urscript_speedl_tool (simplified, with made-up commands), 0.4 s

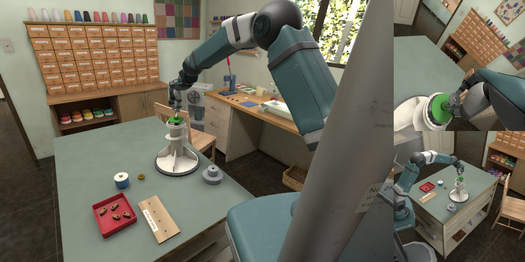R -90 323 851, -3 100 5, -53 -6 84, 16, tips 15 24 124, 16 67 126, 6 44 67. Base. Camera 635, 1 46 89, 100 -2 0

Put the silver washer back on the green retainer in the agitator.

speedl(in_tool([0.001, -0.002, 0.061, -0.01, -0.01, 0.00]), a=5)
rq_move(252)
set_thumb([0.000, 0.000, 0.000])
set_index([0.000, 0.000, 0.000])
set_middle([0.000, 0.000, 0.000])
set_base([0.000, 0.000, 0.000])
